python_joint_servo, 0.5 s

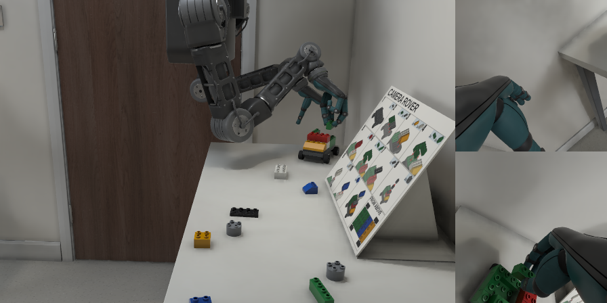R joints 12 -1 -45 117 -35 -116 39, 412 -63 112, -9 -26 -96, 95 -31 -1, 12, tips 16 33 125, 24 59 126, 6 61 125, -10 41 60. L joints -27 11 -4 139 1 -74 11, 360 232 41, 1 0 -100, -100 0 -1, 96, tips 15 12 123, 21 -106 124, 4 -106 125, -13 -107 122. Torso joints 304. Base. Camera 359 -1556 449, -17 94 -29, 98 18 1
right.servo_j([0.202, -0.012, -0.785, 2.046, -0.619, -2.018, 0.672])
right.gripper.move(0.012)
right.move_thumb(0.016, 0.033, 0.125)
right.move_index(0.024, 0.059, 0.126)
right.move_middle(0.006, 0.061, 0.125)
right.move_ring(-0.010, 0.041, 0.060)
left.servo_j([-0.477, 0.190, -0.063, 2.428, 0.020, -1.291, 0.193])
left.gripper.move(0.096)
left.move_thumb(0.015, 0.012, 0.123)
left.move_index(0.021, -0.106, 0.124)
left.move_middle(0.004, -0.106, 0.125)
left.move_ring(-0.013, -0.107, 0.122)
torso.move(0.304)
base.move(0.000, 0.000, 0.000)

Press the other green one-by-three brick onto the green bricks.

right.servo_j([0.155, 0.009, -0.780, 2.022, -0.636, -1.951, 0.752])
right.gripper.move(0.000)
right.move_thumb(0.017, 0.039, 0.123)
right.move_index(0.023, 0.055, 0.124)
right.move_middle(0.006, 0.059, 0.124)
